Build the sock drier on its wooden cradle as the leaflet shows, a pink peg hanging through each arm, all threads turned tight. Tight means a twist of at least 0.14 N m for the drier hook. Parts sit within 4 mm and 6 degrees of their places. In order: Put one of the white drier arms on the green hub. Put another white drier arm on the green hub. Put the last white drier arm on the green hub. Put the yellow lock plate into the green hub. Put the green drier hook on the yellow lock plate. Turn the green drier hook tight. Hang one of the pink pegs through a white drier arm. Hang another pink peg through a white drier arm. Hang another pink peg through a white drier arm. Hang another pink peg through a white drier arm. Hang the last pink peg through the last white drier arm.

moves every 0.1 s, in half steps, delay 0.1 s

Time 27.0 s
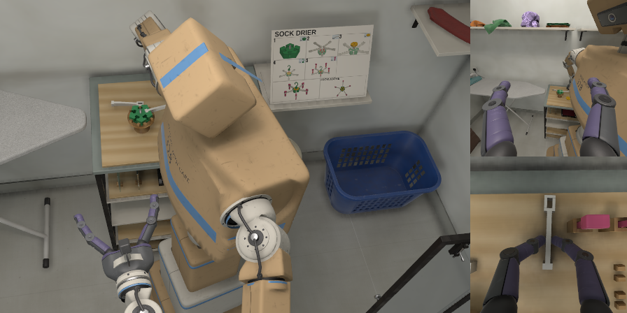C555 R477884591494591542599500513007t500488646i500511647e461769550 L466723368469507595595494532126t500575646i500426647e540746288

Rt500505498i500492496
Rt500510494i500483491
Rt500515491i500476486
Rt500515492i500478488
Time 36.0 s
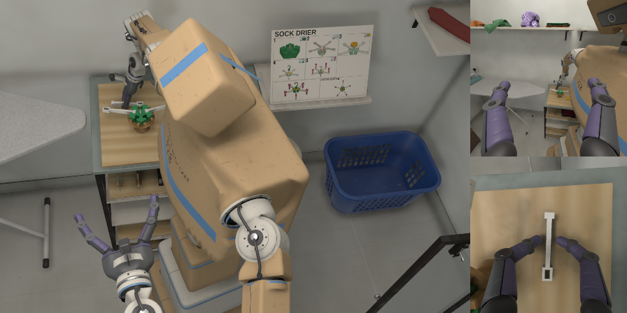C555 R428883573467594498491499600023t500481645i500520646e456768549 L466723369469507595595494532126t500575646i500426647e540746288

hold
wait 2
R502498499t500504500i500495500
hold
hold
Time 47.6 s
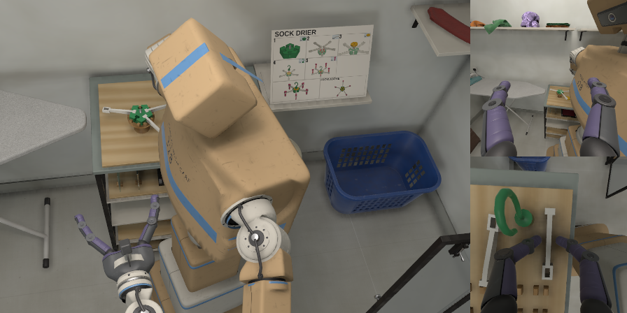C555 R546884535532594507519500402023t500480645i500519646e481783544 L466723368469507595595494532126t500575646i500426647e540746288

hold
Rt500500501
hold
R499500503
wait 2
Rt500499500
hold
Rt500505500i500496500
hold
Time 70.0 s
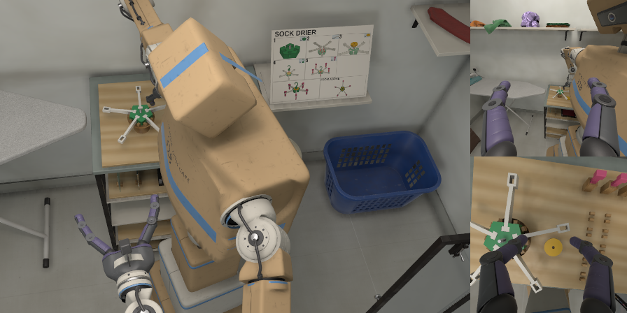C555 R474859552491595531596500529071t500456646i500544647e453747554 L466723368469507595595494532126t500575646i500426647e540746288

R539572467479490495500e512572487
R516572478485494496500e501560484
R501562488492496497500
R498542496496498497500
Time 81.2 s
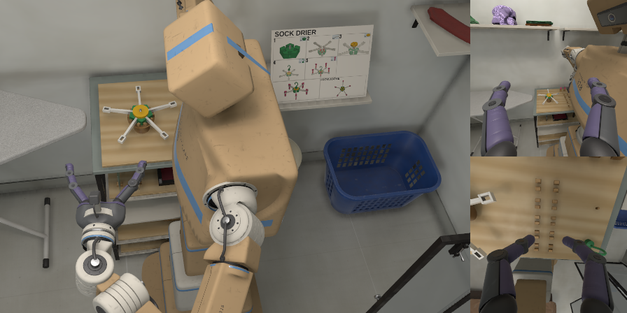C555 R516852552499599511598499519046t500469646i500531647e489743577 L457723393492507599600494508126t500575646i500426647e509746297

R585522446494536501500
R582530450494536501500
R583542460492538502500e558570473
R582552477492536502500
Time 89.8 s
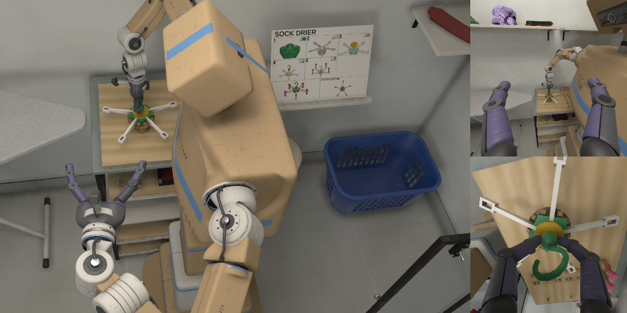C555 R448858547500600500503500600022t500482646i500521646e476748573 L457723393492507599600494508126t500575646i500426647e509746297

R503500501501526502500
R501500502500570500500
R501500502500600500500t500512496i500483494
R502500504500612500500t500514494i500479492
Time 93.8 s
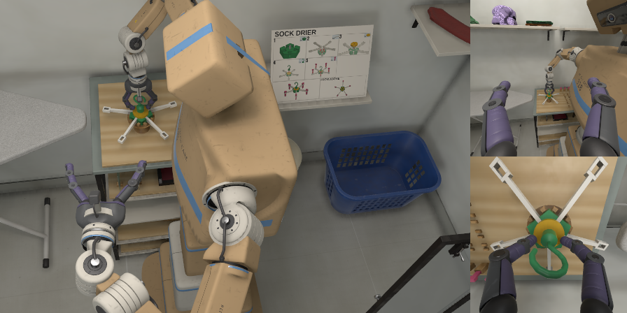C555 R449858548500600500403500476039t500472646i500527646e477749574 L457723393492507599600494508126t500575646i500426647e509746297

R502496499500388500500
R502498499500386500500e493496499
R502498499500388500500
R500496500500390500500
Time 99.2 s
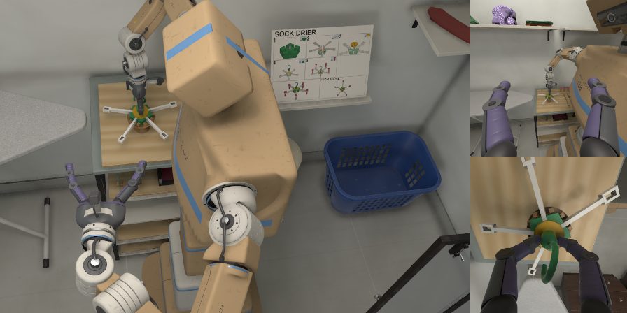C555 R449858547500600500510500400021t500481646i500519646e476748573 L457723393492507599600494508126t500575646i500426647e509746297

R502496499500610500500
R502498499500610500500
R503498501500610500500
R503498501500610500500
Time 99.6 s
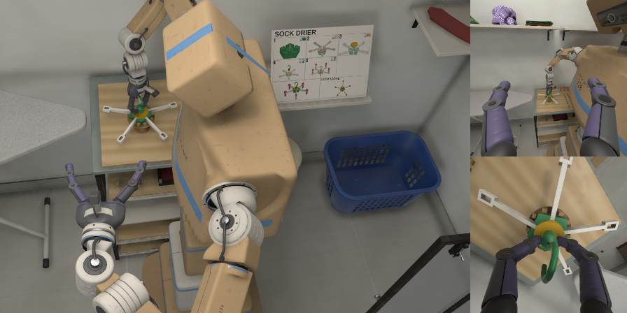C555 R449858547500600500436500424021t500481646i500519646e477748573 L457723393492507599600494508126t500575646i500426647e509746297

R503498501500612500500
R503498501500614500500
R501498502500612500500
R501498502500610500500
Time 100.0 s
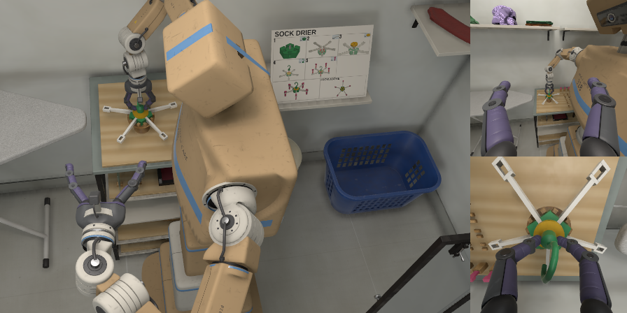C555 R449858547500600500400500494021t500481646i500519646e477749573 L457723393492507599600494508126t500575646i500426647e509746297

R503498501500612500500
R503498501500604500500
R501498502500568500500
hold
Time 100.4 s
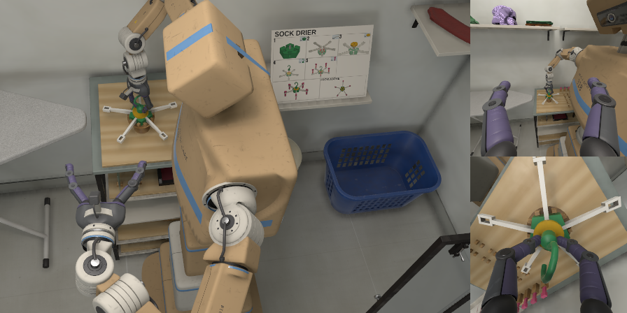C555 R449858547500600500423501563021t500481646i500519646e477749573 L457723393492507599600494508126t500575646i500426647e509746297

hold
hold
R503496501503496501500t500508497i500489496
R503496501501490502500t500501500i500499500
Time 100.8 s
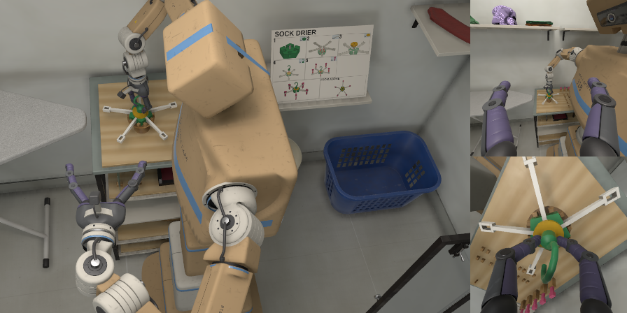C555 R449858547500600500426500567021t500481646i500519646e477749573 L457723393492507599600494508126t500575646i500426647e509746297

R502496499500462500500t500498500i500502500
R503496501500432500500t500496500i500504500
R502496499500408500500t500492499i500507499
R502498499500394500500t500493499i500507500
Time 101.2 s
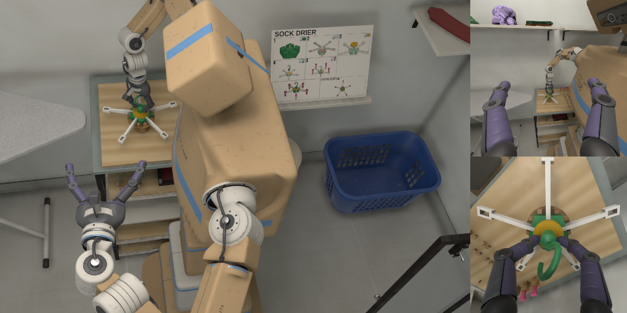C555 R449858547500600500408500539029t500477646i500522647e477749574 L457723393492507599600494508126t500575646i500426647e509746297

R502498499500386500500t500496500i500504500
R503498501500388500500
R502498499500388500500t500501500
R502498499500388500500
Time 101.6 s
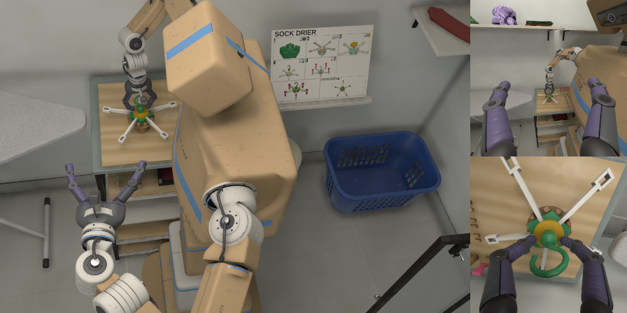C555 R449858547500600500408500461039t500472646i500527646e477749574 L457723393492507599600494508126t500575646i500426647e509746297

R502496499500386500500
R503496501500388500500
R502498499500388500500e493496499
R502498499500388500500
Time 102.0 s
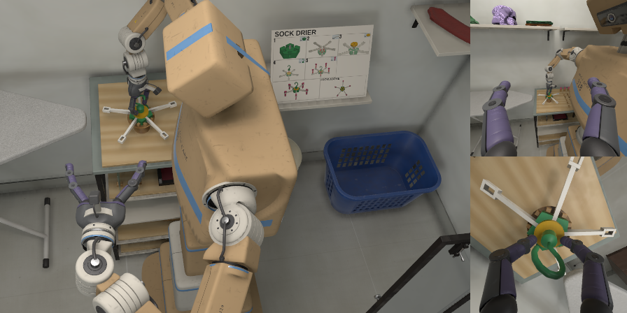C555 R449858547500600500476500403038t500472646i500527646e477748573 L457723393492507599600494508126t500575646i500426647e509746297

R502496499500388500500
R504498500500388500500
R502498499500390500500
R502498499500386500500
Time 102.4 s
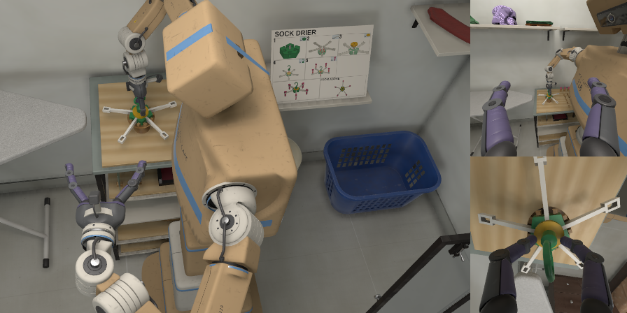C555 R449858547500600500545500410038t500472646i500527646e476748573 L457723393492507599600494508126t500575646i500426647e509746297

R502496499500386500500
R502496499500388500500
R502498499500388500500
R502498499500388500500
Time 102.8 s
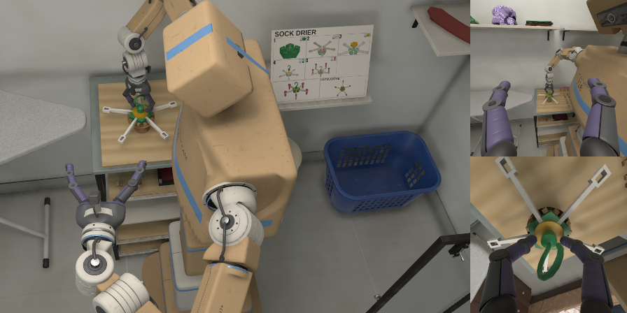C555 R449858547500600500598500481038t500472646i500527646e476748573 L457723393492507599600494508126t500575646i500426647e509746297

R503498501500386500500
R502496499500386500500
R502498499498386501500
R502498499498390501500
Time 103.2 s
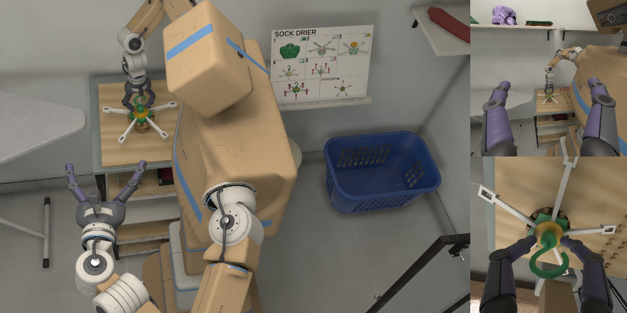C555 R448858547501600500581500558038t500472646i500527646e476748573 L457723393492507599600494508126t500575646i500426647e509746297

R504498500500388500500
R504496500501386502500
R502496499500388500500
R502498499500394500500
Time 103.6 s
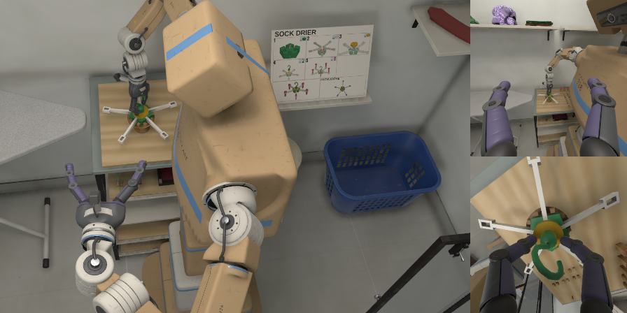C555 R449858547500600500524500597038t500472646i500527646e476748573 L457723393492507599600494508126t500575646i500426647e509746297

R502498499498432501500
hold
R503496501500496500500
R502498499
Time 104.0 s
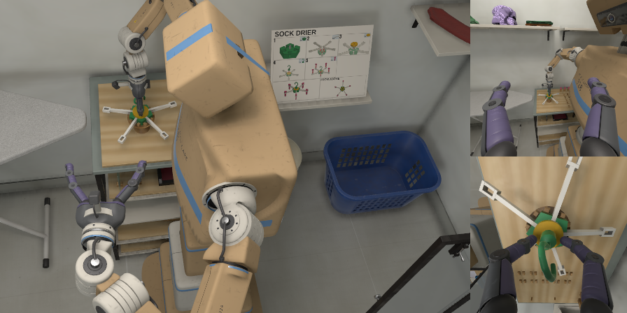C555 R449858547500600500483500599038t500472646i500527646e476748573 L457723393492507599600494508126t500575646i500426647e509746297

hold
Rt500505500i500495500
hold
Rt500505500
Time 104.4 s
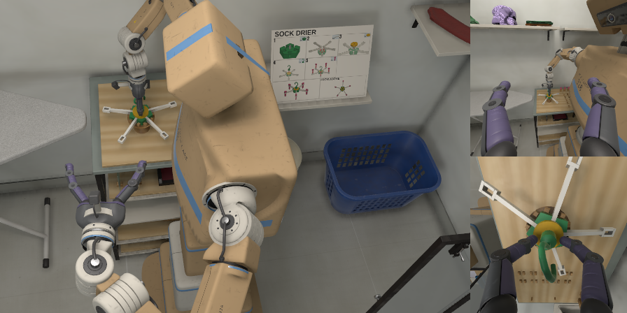C555 R449858547500600500483500599033t500475646i500525646e476748573 L457723393492507599600494508126t500575646i500426647e509746297

Rt500505500i500495500
Rt500505500
Rt500499500i500495500
Rt500503499i500497499
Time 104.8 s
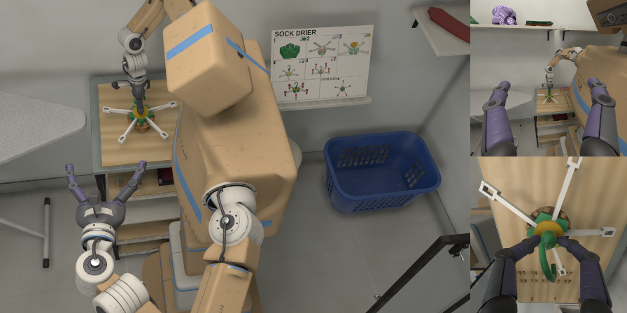C555 R449858547500600500484500599024t500479646i500520647e476748573 L457723393492507599600494508126t500575646i500426647e509746297

Rt500509497i500489496
Rt500515495i500481493
Rt500516494i500479491
R503496501500506500500t500516494i500478491
R503496501500544500500
R503496501500584500500
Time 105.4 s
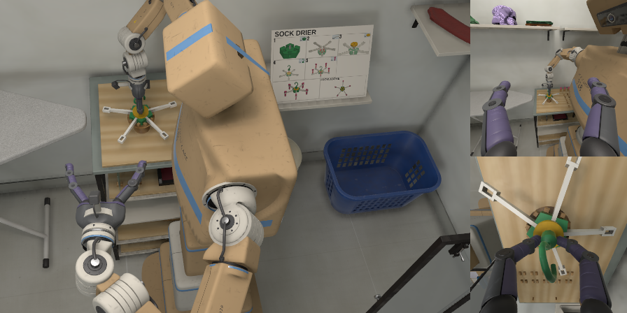C555 R449858547500600500488500599022t500481646i500519646e476748573 L457723393492507599600494508126t500575646i500426647e509746297

R502498499500606500500
R502498499501610502500
R502496499503610501500
R502496499500612500500
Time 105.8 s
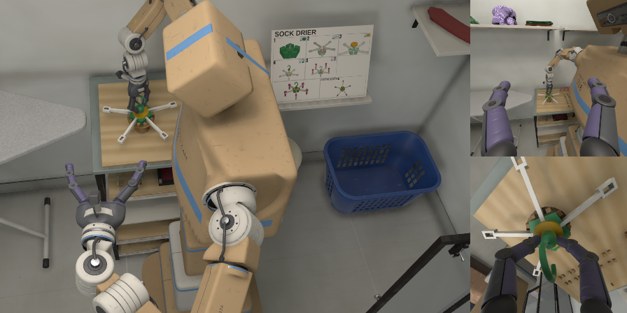C555 R449858547500600500567500575022t500481646i500519646e477748573 L457723393492507599600494508126t500575646i500426647e509746297

R504498498500612500500
R503498501500612500500
R502496499500610500500
R502496499500610500500e495498498
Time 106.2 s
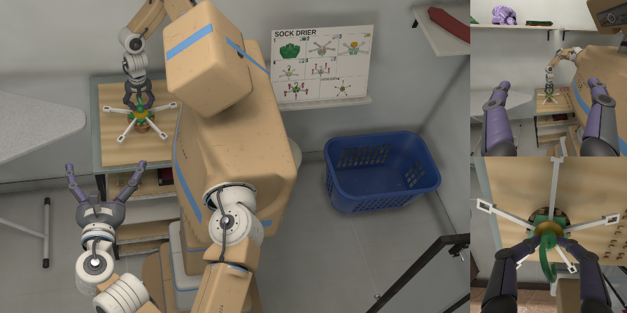C555 R449858547500600500600500503022t500481646i500519646e477748573 L457723393492507599600494508126t500575646i500426647e509746297

R502498499500610500500
R502498499500612500500
R502496499500610500500
R502496499500612500500
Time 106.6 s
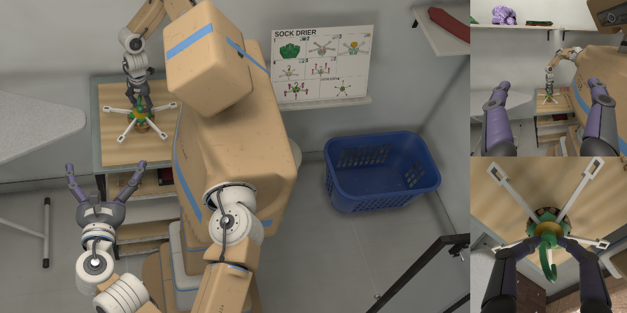C555 R449858547500600500572500430021t500481646i500519646e476748573 L457723393492507599600494508126t500575646i500426647e509746297

R502498499500610500500
R502498499500610500500
R502496499500610500500
R500496500500610500500
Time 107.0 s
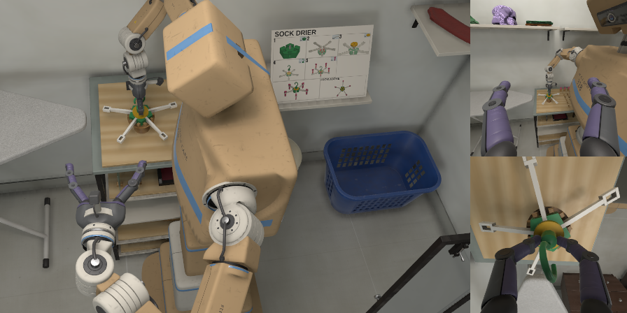C555 R449858547500600500510500400021t500481646i500519646e477748573 L457723393492507599600494508126t500575646i500426647e509746297

R500498500500610500500
R502498499500612500500
R502498499500610500500
R501498502500610500500
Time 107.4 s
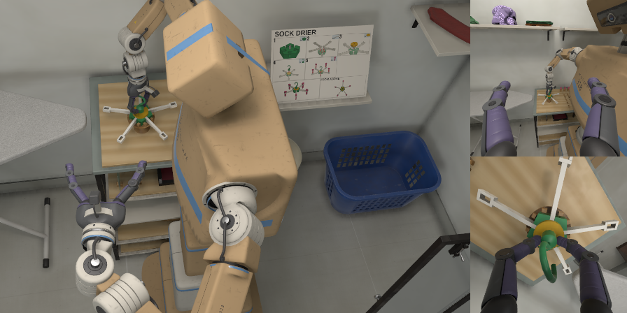C555 R449858547500600500436500423021t500481646i500519646e477749573 L457723393492507599600494508126t500575646i500426647e509746297

R501496502500612500500
R503496501500612500500
R503498501500612500500
R502498499500610500500
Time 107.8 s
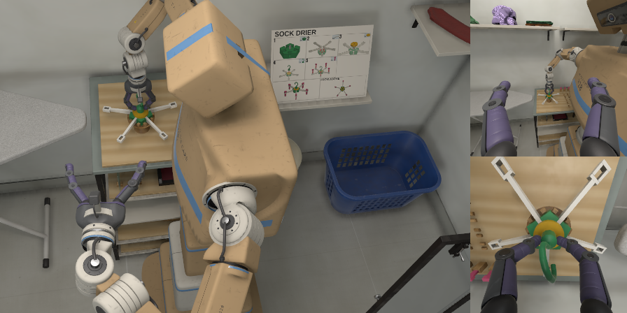C555 R449858547500600500400500503021t500481646i500519646e477749573 L457723393492507599600494508126t500575646i500426647e509746297

R503498501501612502500
R503498501501606502500
R501498502500566500500
hold
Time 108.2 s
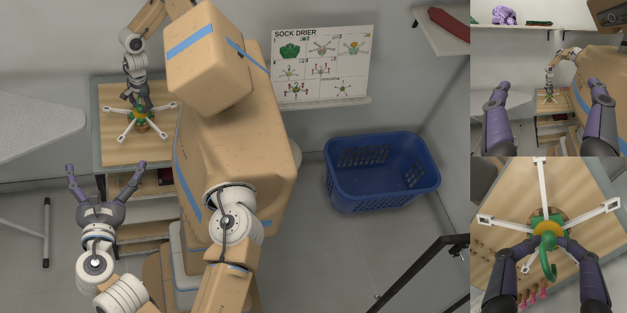C555 R449858547500600500422500563021t500481646i500519646e477749574 L457723393492507599600494508126t500575646i500426647e509746297

hold
hold
R503496501t500508497i500489496
R503496501500490500500t500501500i500499500
R502498499500462500500t500498500i500502500
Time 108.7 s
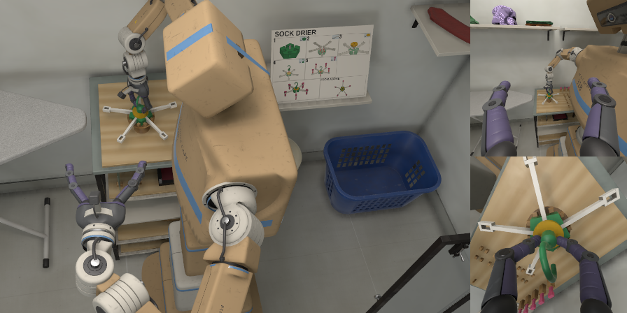C555 R449858547500600500425500566022t500480646i500519646e477749573 L457723393492507599600494508126t500575646i500426647e509746297

R502498499500432500500t500496500i500504500
R503498501500408500500t500494500i500507500
R503498501500396500500t500494500
R502498499500388500500
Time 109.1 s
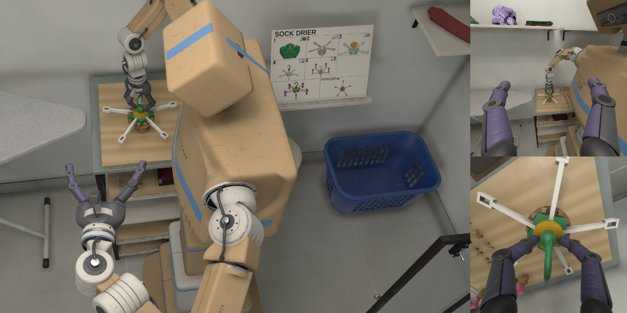C555 R449858547500600500400500509035t500473646i500525646e477749573 L457723393492507599600494508126t500575646i500426647e509746297

R502496499500388500500t500499500
R504496498500388500500
R504498498500386500500
R502498499500390500500
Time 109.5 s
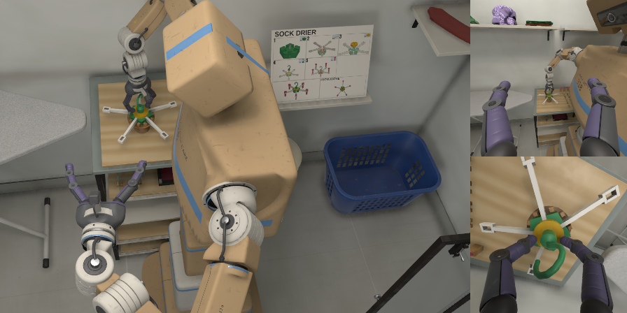C555 R449858547500600500419500441038t500472646i500527646e477749573 L457723393492507599600494508126t500575646i500426647e509746297

R500498500500390500500
R502496499500388500500
R502496499500388500500
R502498499500388500500
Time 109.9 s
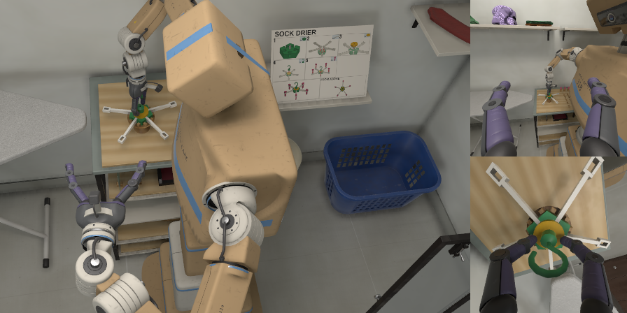C555 R449858547500600500486500401038t500472646i500527646e477749573 L457723393492507599600494508126t500575646i500426647e509746297

R502498499500388500500
R502498499500386500500
R502496499500386500500
R502498499500388500500
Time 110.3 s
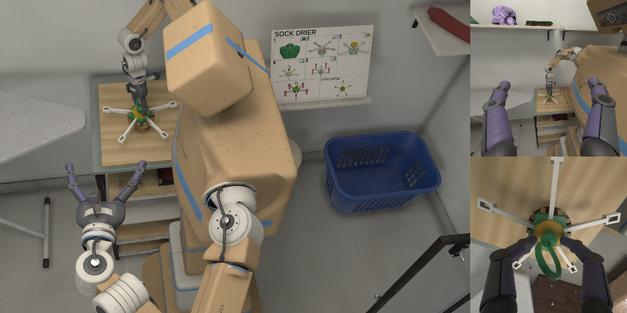C555 R448858547500600500570500428038t500472646i500527646e477749573 L457723393492507599600494508126t500575646i500426647e509746297

R502498499500388500500
R504498500500386500500
R504498500500386500500
R502498499500386500500
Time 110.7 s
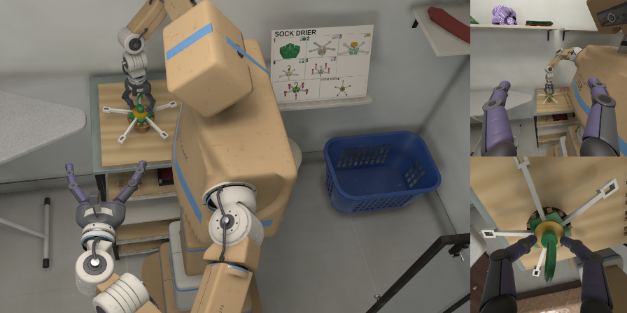C555 R449858547500600500600500492038t500472646i500527646e477749573 L457723393492507599600494508126t500575646i500426647e509746297

R502496499500388500500
R502496499500388500500
R502498499500388500500
R502498499500388500500
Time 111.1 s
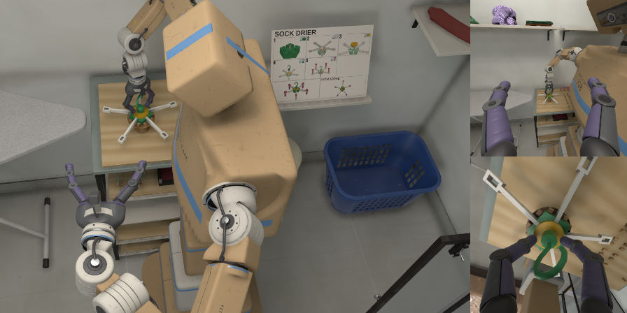C555 R449858547500600500568499573038t500472646i500527646e477749573 L457723393492507599600494508126t500575646i500426647e509746297

R503496501498386501500
R503496501498386501500
R504498500500394500500
R502498499500434500500
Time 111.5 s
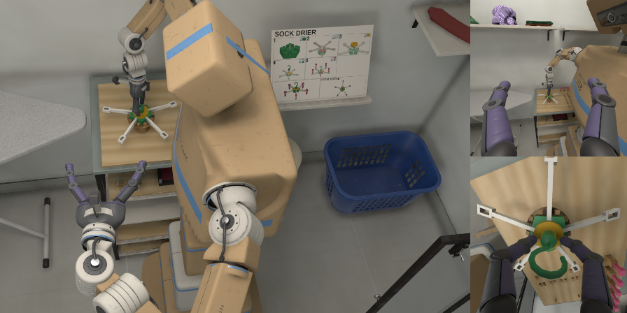C555 R449858547500600500504500600038t500472646i500527646e477749573 L457723393492507599600494508126t500575646i500426647e509746297

R502498499500474500500
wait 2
R504496498500500500500
hold
Rt500505500i500495500
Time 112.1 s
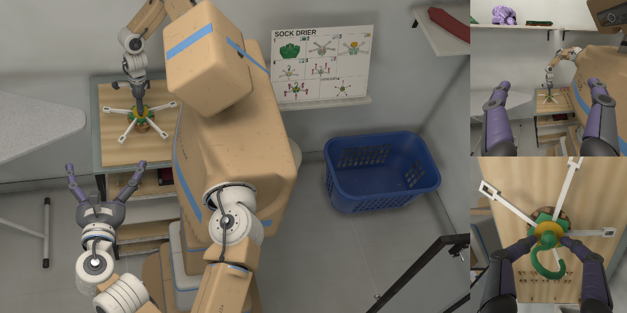C555 R449858547500600500483500599038t500472646i500527646e477749573 L457723393492507599600494508126t500575646i500426647e509746297

hold
Rt500505500i500495500
Rt500505500i500495500
R503498501t500505500i500495500
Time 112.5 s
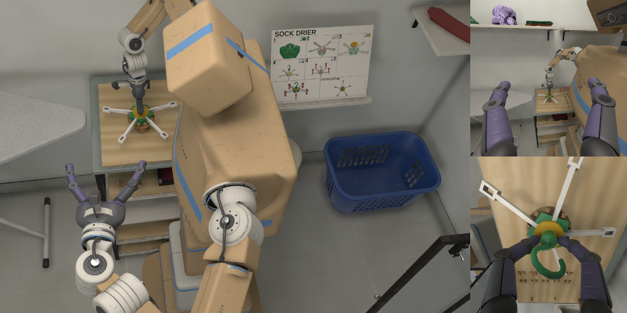C555 R449858547500600500483500599028t500478646i500522646e477749573 L457723393492507599600494508126t500575646i500426647e509746297

Rt500503500i500500501
Rt500506498i500492497
Rt500511495i500483493
Rt500516493i500477490
Rt500515494
R502498499500524500500t500515494
